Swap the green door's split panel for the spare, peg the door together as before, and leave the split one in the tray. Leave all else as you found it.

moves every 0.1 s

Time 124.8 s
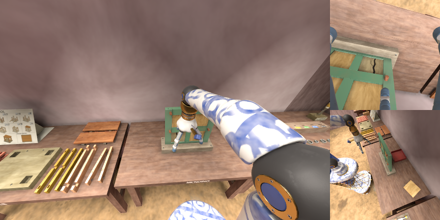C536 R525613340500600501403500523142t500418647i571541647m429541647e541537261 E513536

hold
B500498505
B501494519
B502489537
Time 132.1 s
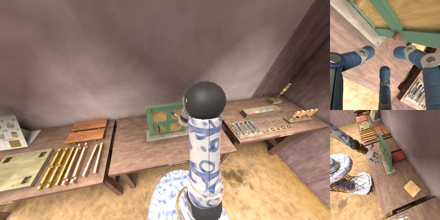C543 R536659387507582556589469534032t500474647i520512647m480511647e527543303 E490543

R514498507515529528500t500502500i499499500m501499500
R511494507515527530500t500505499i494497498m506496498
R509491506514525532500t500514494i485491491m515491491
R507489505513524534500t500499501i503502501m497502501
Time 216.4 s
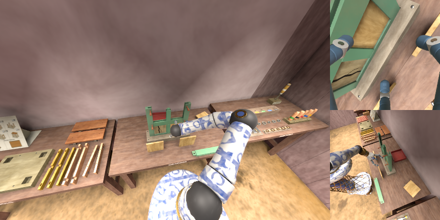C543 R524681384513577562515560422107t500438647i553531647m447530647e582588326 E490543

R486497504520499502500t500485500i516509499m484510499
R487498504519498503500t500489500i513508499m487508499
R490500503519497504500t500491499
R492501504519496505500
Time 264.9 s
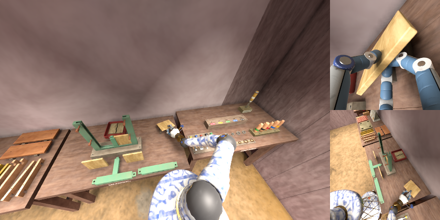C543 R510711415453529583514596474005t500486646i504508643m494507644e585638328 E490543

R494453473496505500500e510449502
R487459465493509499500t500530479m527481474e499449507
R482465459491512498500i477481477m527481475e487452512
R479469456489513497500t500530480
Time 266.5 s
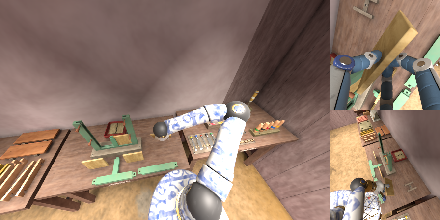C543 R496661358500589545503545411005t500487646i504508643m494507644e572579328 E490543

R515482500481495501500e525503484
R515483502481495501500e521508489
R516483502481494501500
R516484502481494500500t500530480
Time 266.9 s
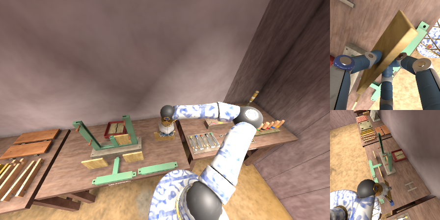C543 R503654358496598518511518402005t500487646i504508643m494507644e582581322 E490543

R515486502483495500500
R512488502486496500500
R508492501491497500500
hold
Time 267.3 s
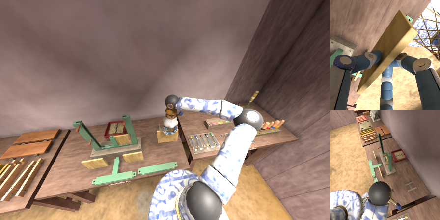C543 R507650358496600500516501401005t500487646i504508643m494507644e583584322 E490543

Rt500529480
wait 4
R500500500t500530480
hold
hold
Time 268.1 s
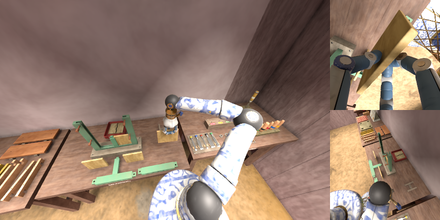C543 R507650358496600500516501401005t500487646i504508643m494507644e583584323 E490543

hold
B500501500
Rt500529480 B499505500
B499510500
Ri477481478 B498516500
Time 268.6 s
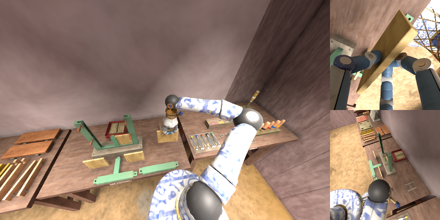C543 R507650358496600501516501401005t500487646i504508643m494507644e584584323 E490543

B497521500
Ri477481477 B497527500
B497531500
B496536500
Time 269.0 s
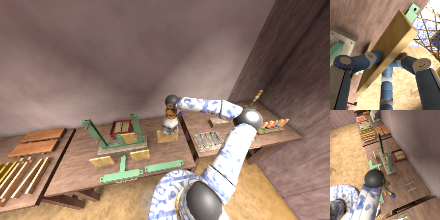C543 R507650358496600500516501401005t500487646i504508642m494507644e585584323 E490543

B495540500
Rt500530480 B494544501
B494547501
B494549500
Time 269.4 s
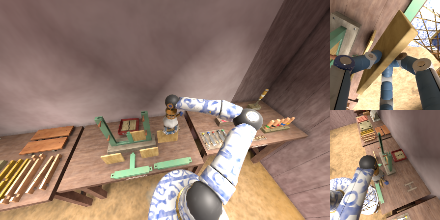C543 R507650358496600500516501401005t500487646i504508643m494507644e586584323 E490543

B494551500
B494554500
Rt500529480 B494555500
B493555500
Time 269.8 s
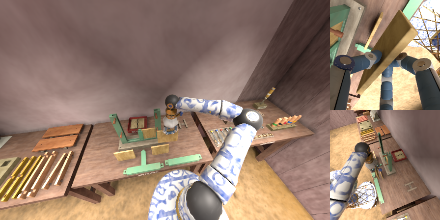C543 R507650358496600500516501401005t500487646i504508642m494507644e587584323 E490543

B493555501
B493555501
B494554500
Rt500530480 B494552500
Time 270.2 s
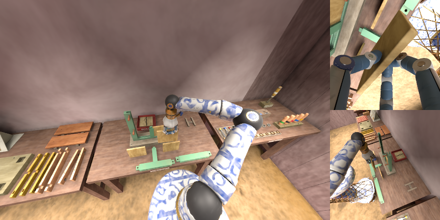C543 R507650358496600501516501401005t500487646i504508642m494507644e586584323 E490543

B494549500
B494546500
B495543500
B495540501
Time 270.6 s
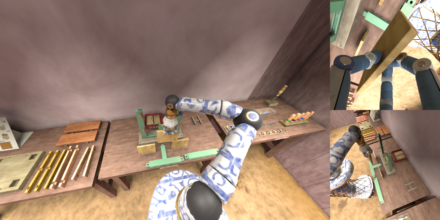C543 R507650358496600501516501401005t500487646i504508643m494507644e586584323 E490543

Rt500529480 B496535501
B496531500
B497526500
B498521500
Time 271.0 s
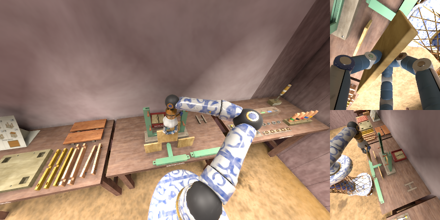C543 R507650358496600501516501401005t500487646i504508642m494507644e585584323 E490543

B498515500
Rt500530480 B499509500
B499504500
hold
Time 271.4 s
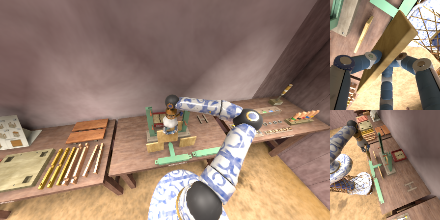C543 R507650358496600500516501401005t500487646i504508643m494507644e583584323 E490543

hold
hold
Rt500529480
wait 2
R498500512
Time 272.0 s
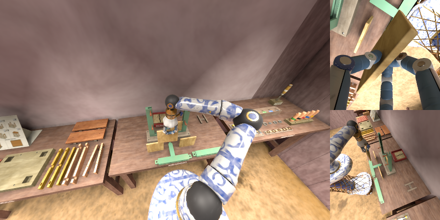C543 R507650358496600500516501401005t500487646i504508642m494507644e583584323 E490543

R496500525500499500500
R494500531t500530480
R494500531501499501500
R495499531501499501500e487509514
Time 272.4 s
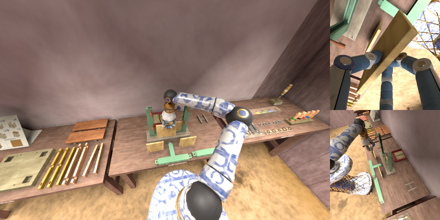C543 R505650371495600500518501402005t500487646i504508643m494507644e578586328 E490543

R495500532501498501500e486510514
R494500532e485508513
R494500532t500529480e483507513
R495500532501499500500e483507512
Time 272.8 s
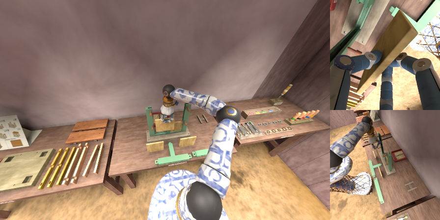C543 R502650385495600500519501402005t500487646i504508642m494507644e571590334 E490543

R495500532502499501500
R494500532502499501500
R494499531
R495499529501499500500t500530480
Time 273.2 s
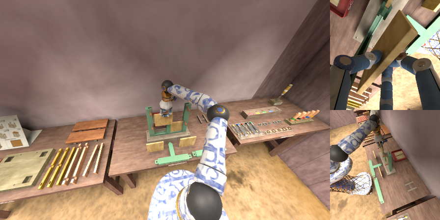C543 R500650399494600501521502402005t500487646i504508642m494507644e562593339 E490543

R496499525501499500500
R497499515
hold
hold
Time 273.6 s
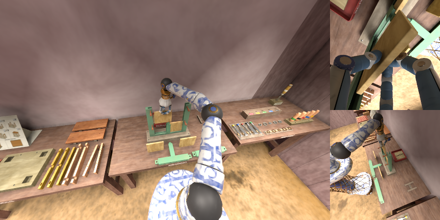C543 R499650404494600501522503402005t500487646i504508643m494507644e556594342 E490543

Rt500529480
R500500500i477481478
R497501499501500500500
R493503499
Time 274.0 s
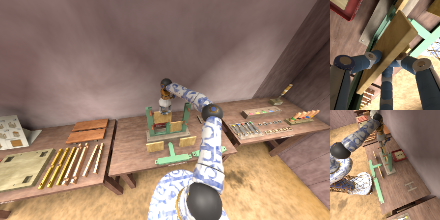C543 R498651404494600502521504402005t500487646i504508643m494507644e557594342 E490543

R491502499i477481477
R491500499
R490499498
R488499497
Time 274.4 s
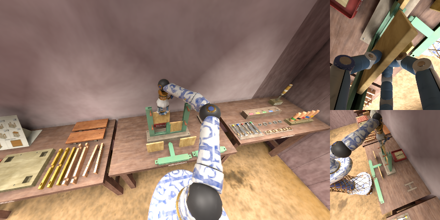C543 R494651403494600502521504402005t500487646i504508642m494507644e554594342 E490543

R487501497t500530480
R488504498
R492510499
R497514499e501511503
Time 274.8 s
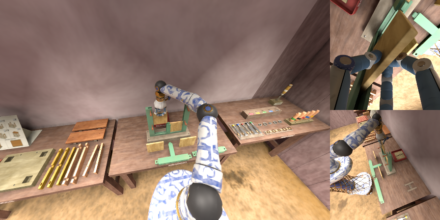C543 R490655402494600502522504402005t500487646i504508643m494507644e552595343 E490543

R500510500e503508501
Rt500529480
hold
Ri477481478
R500500500i477481477
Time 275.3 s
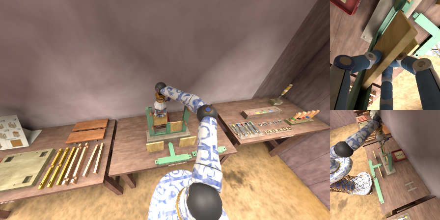C543 R490656402494600502521504402005t500487646i504508643m494507644e552597344 E490543

R500502499
R499505499
R500507499t500530480
R500509500
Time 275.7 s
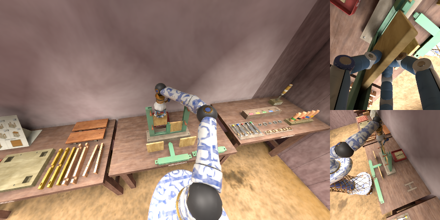C543 R489658402494600502522504402005t500487646i504508642m494507644e552598344 E490543

R500512500
R500515500
R500521500
R500526500t500529480
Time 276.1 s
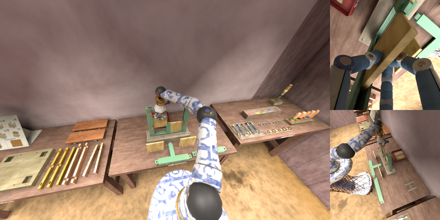C543 R490665402494600502521504402005t500487646i504508642m494507644e553601345 E490543

R500531500
R500533500
R500533500500499501500e503521502
R500531500
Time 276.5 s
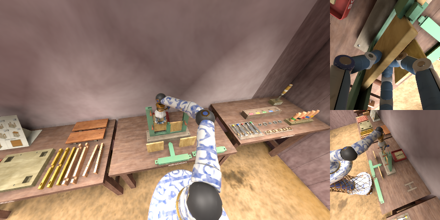C543 R490679403493600502522504403005t500487646i504508642m494507644e553608346 E490543

R500525500t500530480
R500518500
R500512500
R500509500
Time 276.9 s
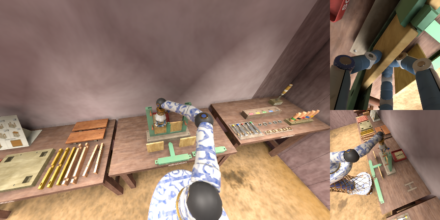C543 R489688403493600502522504403005t500487646i504508642m494507644e553613346 E490543

R500505500
Rt500529480
hold
Ri477481478
Rt500523486i482485484m521485483
Rt500508496i493494495m508494495
R500499499t500499500i501500500m499500500
Rt500499500i501501500m499501500
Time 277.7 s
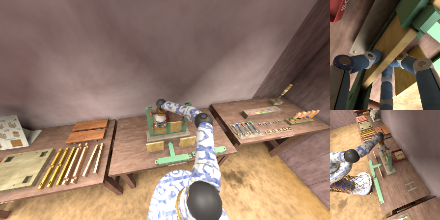C543 R489689403493600502522504403007t500485647i505508643m493508644e553614346 E490543

R500497499t500499500i501501500m499501500
R500491499t500499499i501501499m499501499
R501484499t500495499i505502500m495502500
R501477498t500490499i511503502m490504501
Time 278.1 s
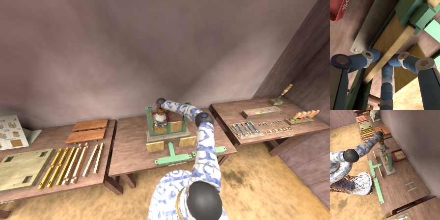C543 R490686402493600502522504403013t500482646i507510643m491509644e553611346 E490543

R501474495501500500500t500492500i512503503m489503502
R503481482505500500500i510502503m491502502
R506491468508500501500t500500501i507501502e533485487
R511499455509500502500i504500501m497501501e541487482
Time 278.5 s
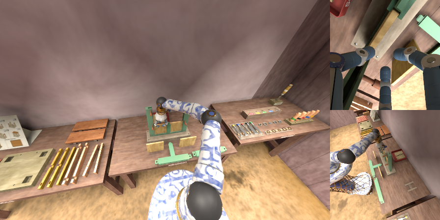C543 R491678395493599510522511403032t500474646i519513646m480512646e562604343 E490543

R514506451508501502500e539488480
R519515453e534493481
R524523458500501499500t500497499i503501500m497501500e529502484
R527530464497501498500t500492500i507504500m493504500e524508487
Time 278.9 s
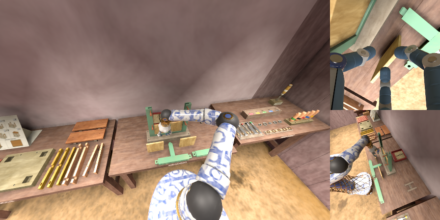C543 R499684376492598518521519404034t500475647i522513646m478513646e576601335 E490543

R528532467495501498500t500487500i512507500m488506500e522512488
R529533468494501498500t500483500i515509500m485508500
R529533469495502498500t500484500i515509500m485509500
R529534471495502498500t500489500
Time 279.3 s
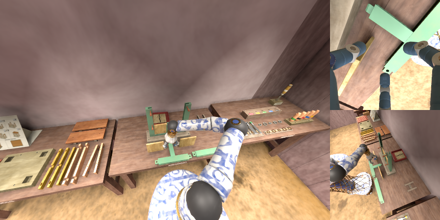C543 R511699362495599511519512403068t500457647i536521647m464520647e585606329 E490543

R529535473495501498500e518517487
R529536474495501498500e517518487
R528535476495502498500e514517488
R524529480496502498500e512514489
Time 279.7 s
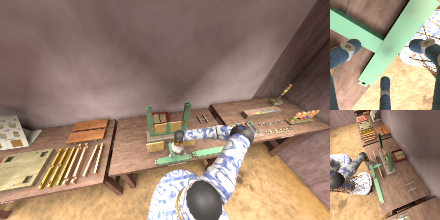C543 R524714351498600504517505402080t500452647i541524646m459524646e593613324 E490543

R518522485497501498500e509510492
R510511492498500499500e504505496
hold
hold
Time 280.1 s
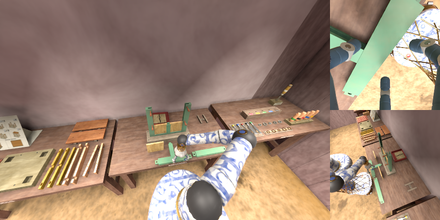C543 R529720347499600501516502401080t500452647i541524646m459524646e595617321 E490543

R500500500
R500502500
R500511499500501499500
R499520498499501499500
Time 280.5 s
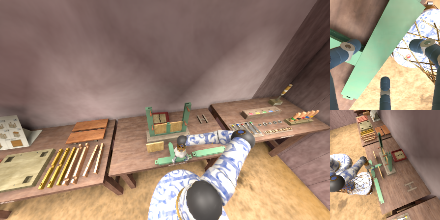C543 R529724347500600501516501401080t500452647i541524646m459524646e595618322 E490543

R499521499499501499500
R500519500t500503500i498498500m502498500e496516503
R500515500t500509500i493496500m507495500e499515500
R500512500t500512500i490494500m510494500e499511500
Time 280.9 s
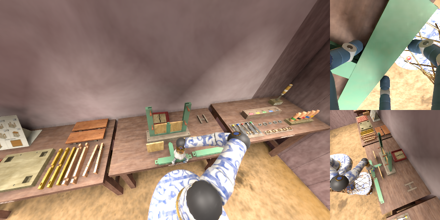C543 R529731347501600500515500401071t500457647i538522646m462522647e593624323 E490543

R500507501t500512500i490494500m510494500
R500503503i490494500m510494500
Rt500502499i499499499m502499499
Rt500504498i496497498m504497498
R500501501
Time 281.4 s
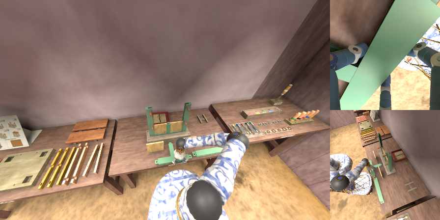C543 R529732347501600500515500401057t500464646i531519646m469519646e593625324 E490543

Rt500508499i493495499m507495499
hold
Ri495494499
Rm504494499
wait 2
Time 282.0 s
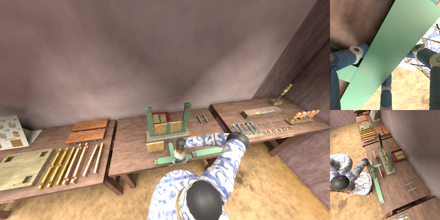C543 R529732348501600500515500401052t500465647i528520646m473519646e593625324 E490543

R500484500
R500466501501500500500
R501453505505501500500t500508498i497493499m502494499e509467491
R501446510509501500500i495494498m505495498e510465487
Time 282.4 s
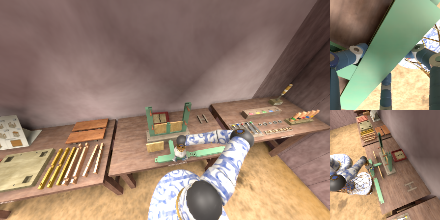C543 R529720348501600504515503401051t500465647i527519646m474518646e595616322 E490543

R501444513511500500500t500510497i494493498m506494498e509463485
R501445514513500500500t500511497i493493497m507494497e507462484
R502446515514501500500t500513497i491492497m509492497e506464482
R502446516514501500500t500514496i490491496m509490496e506466480
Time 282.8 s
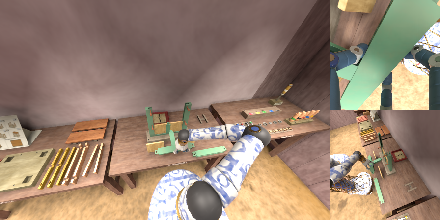C543 R529696355501598522514522403048t500466647i525518645m476519646e598600315 E490543

R502447516514501501500t500514496i490490497m510489496
R502447516514501501500t500515495i491489496m509489495
R501447516514500501500t500516495i491488496m510488495e503472477
R500448517515500501500e502478478
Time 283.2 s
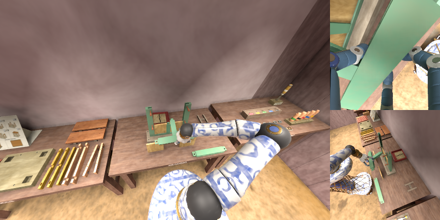C543 R530673362501591541513541410045t500466647i522518645m478518645e599586306 E490543

R499448520517500501500t500518494i490487494m510486494e503482479
R497450522518500502500
R496453524519499503500
R494458525519498504500
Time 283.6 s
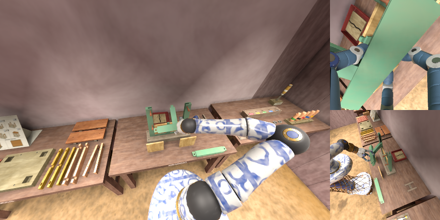C543 R529651371499578563512563423044t500466647i521518645m479518645e600579298 E490543

R493462527519498505500i492486495m508485495e506507495
R491466527519498505500e507514501
R490470527520497505500e507518505
R489472527520497506500i492485495m507484495
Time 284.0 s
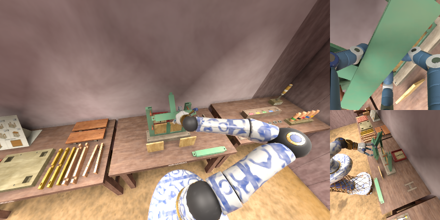C543 R525636383492557581510582443044t500466647i521518645m479518645e602583297 E490543

R489475527519497506500
R490478527519497506500
R491487527520498506500
R492497526520499506500
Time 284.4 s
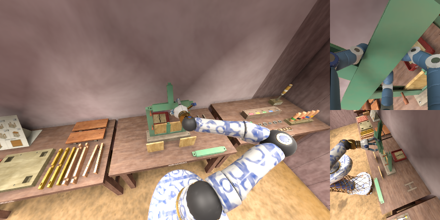C543 R521626396485532594504595468043t500466647i521517645m479518645e604595303 E490543

R493505525519500505500i494485495m506483495
R493509523519500505500
R494509519516500505500
R495507514512500504500
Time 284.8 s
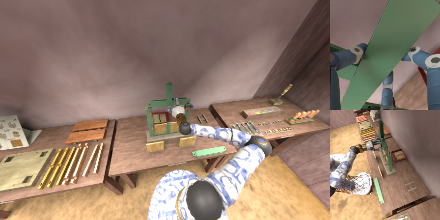C543 R518628405483506598497600494043t500466647i521517645m479518645e603616311 E490543

R498504507507500502500
Rm505482495
R500500500
hold
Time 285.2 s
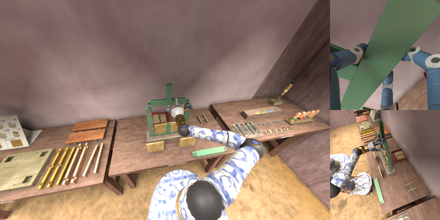C543 R517629408483499599495600500043t500465647i521517645m479518645e602622312 E490543

hold
R500500499500498501500i495485495m504482496
R500500498499496502500
R501500498499496503500
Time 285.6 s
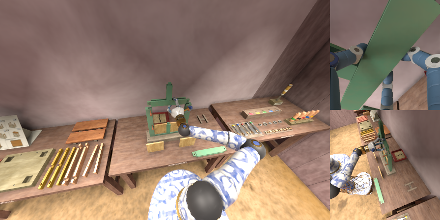C543 R517629407480500598494600499043t500465647i521517645m479518645e603622311 E490543

R500501499499497503500
R500504499500498502500t500519494i496485496m503482496
R500506500
R500504500
